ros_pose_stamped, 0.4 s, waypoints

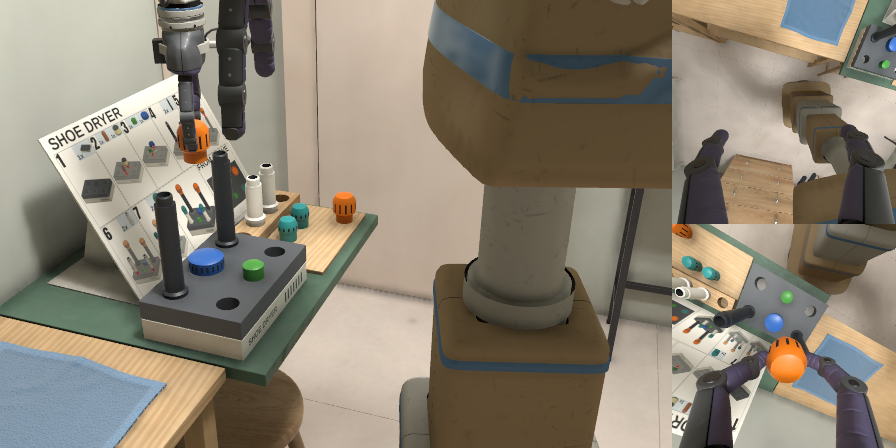R 428 -213 301, 0 0 -100, -15 99 0, 36, tips 0 -24 144, 0 28 146. L 266 223 502, 0 0 -100, 0 -100 0, 126, tips 0 75 146, 0 -74 147. Base. Camera 169 769 666, 5 -89 -45, -100 -6 -1
right_pose: {position: {x: 0.4277, y: -0.2134, z: 0.3013}, orientation: {x: 0.074, y: -0.997, z: 0.002, w: 0.002}}
right_gripper: {position: 0.0356}
right_thumb: {thumb_x: 0.0000, thumb_y: -0.0238, thumb_z: 0.1444}
right_index: {index_x: 0.0000, index_y: 0.0284, index_z: 0.1461}
left_pose: {position: {x: 0.2662, y: 0.2232, z: 0.5021}, orientation: {x: -1.000, y: -0.001, z: 0.001, w: 0.000}}
left_gripper: {position: 0.1261}
left_thumb: {thumb_x: 0.0000, thumb_y: 0.0746, thumb_z: 0.1460}
left_index: {index_x: 0.0000, index_y: -0.0740, index_z: 0.1466}
base: {forward: 0.0000, left: 0.0000, turn_left: 0.000}

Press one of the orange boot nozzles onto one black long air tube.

right_pose: {position: {x: 0.4608, y: -0.1700, z: 0.2967}, orientation: {x: 0.066, y: -0.998, z: 0.000, w: 0.001}}
right_gripper: {position: 0.0208}
right_thumb: {thumb_x: 0.0000, thumb_y: 0.0190, thumb_z: 0.1176}
right_index: {index_x: 0.0000, index_y: -0.0342, index_z: 0.0972}
left_pose: {position: {x: 0.2663, y: 0.2235, z: 0.5019}, orientation: {x: -1.000, y: -0.001, z: 0.001, w: 0.000}}
